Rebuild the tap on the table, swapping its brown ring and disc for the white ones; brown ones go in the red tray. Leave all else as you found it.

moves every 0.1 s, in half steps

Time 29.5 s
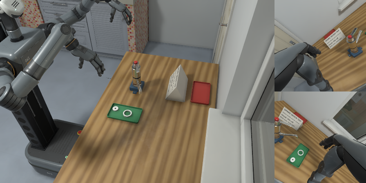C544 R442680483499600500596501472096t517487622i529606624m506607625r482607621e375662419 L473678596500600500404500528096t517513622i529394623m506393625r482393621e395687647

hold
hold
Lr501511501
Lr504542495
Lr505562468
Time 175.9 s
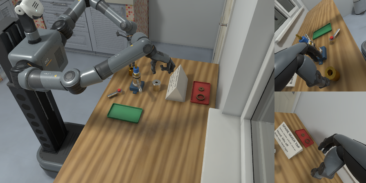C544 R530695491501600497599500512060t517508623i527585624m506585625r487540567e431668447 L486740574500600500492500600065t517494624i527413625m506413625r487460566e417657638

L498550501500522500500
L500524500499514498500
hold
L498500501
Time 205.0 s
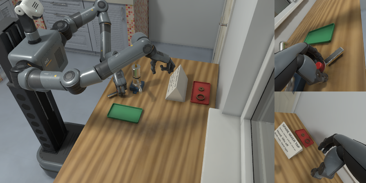C544 R529694491501600497599500512060t517508623i527585624m506585625r487540567e431668447 L467762527500600500458500591037t517481624i526427625m506428625r487460566e440668624

Lt500496500i500505500m500505500
Lt500501500i500501500m500505500
Lt500495499i500503499m500502499
L500498500t501483496i499508498m500506497r500500498
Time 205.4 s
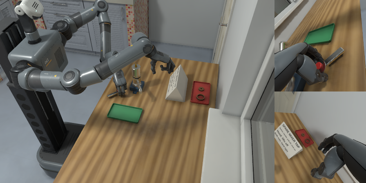C544 R529694491501600497599500512060t517508623i527585624m506585625r487540567e431668447 L467762527500600500458500591034t517481624i526429625m506431625r487460566e440668624

L500482500500498500500t501477495i499510498m500508497r500500497
L500462500500494500500t502479495r500500497
L500438500500484500500i499511497m500509497r500500497e482462508
L501424502500474500500m500510497r500500497e475460514
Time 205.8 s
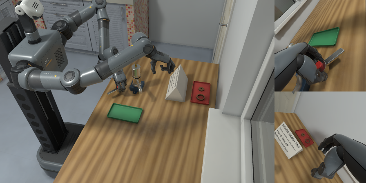C544 R530694491501600497599500512060t517508623i527585624m506585625r487540567e431668447 L468753527500600500450500587032t517479623i526429625m506431624r487460562e437663625

L501432502500476500500t502478494i499513497m500511496r500500497e477468513
L503448501500482500500t503475493i499514497m500512496r500500497
L505458502500486500500t503472492i499515496m500513495
L504458500500486500500r500499498e487474500
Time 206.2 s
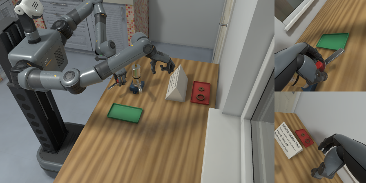C544 R530695491501600497599500512060t517508623i527585624m506585625r487540567e431668447 L469741528500600500439500579031t517478623i526430625m506431624r487459559e433657628

L504458498500486500500r500499498e488444484
L505454502503486501500e484414470
L511450506503482501500e476402463
L516448506500480500500r500499499e467410462
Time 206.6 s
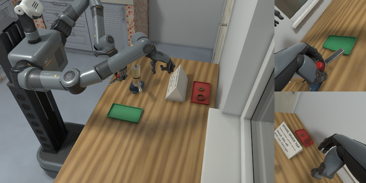C544 R529694491501600497599500512060t517508623i527585624m506585625r487540567e431668447 L470732529499600500429499571031t517479623i526430625m506431624r487459557e429642623

L519446507499480498500e466430474
L530434512500474500500e468464497
L548422522500464500500e476494515
L566430529502460499500e491514519
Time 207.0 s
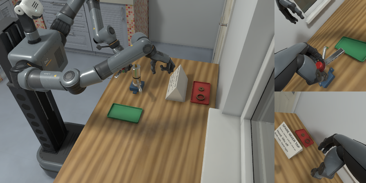C544 R529694491501600497599500512060t517508623i527585624m506585625r487540567e431668447 L479717532500600499415500553031t517479623i526430625m506431624r486458556e422633621

L581446533502460499500e508522512
L579466532500462500500e518524505
R502500499 L565478527500464500500e522520499
R499500498 L544492519502466499500e523516494
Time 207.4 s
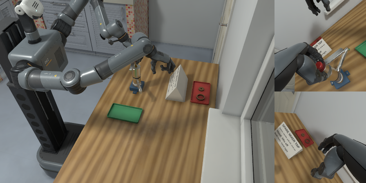C544 R530695491501600497599500512060t517508623i527585624m506585625r487540567e431668447 L493711538499600500405499530031t517479623i526430625m506431624r486458556e425638623

L522504510502468499500e521508488
L510508502499478498500
L504502500499490498500
L501500502
